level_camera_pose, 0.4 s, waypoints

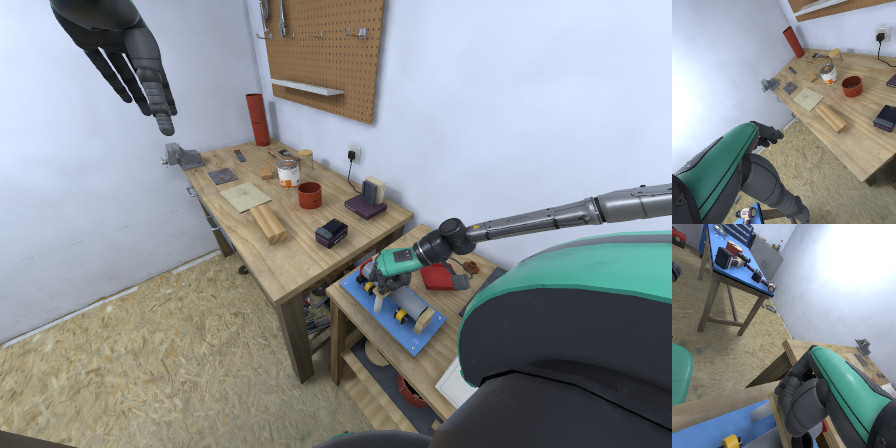R 118 486 339, -17 99 0, -98 -17 4, 0, tips 21 44 80, 18 45 123, 7 44 74, -10 40 66, -22 39 60. L -241 79 344, 0 100 0, 50 0 -87, 96, tips 15 12 123, 21 -106 124, 4 -106 125, -13 -107 122, -28 -104 102. Base. Head -30 38. Camera 623, 0 62 78, 100 0 0
R529622335483599500402483504000t500500500i500500500m500500500r500500500l500500500 L440520336500600500550500413096t500500500i500500500m500500500r500500500l500500500 B500500500 E500500

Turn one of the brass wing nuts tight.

R528622336483599500402483504000i498510503
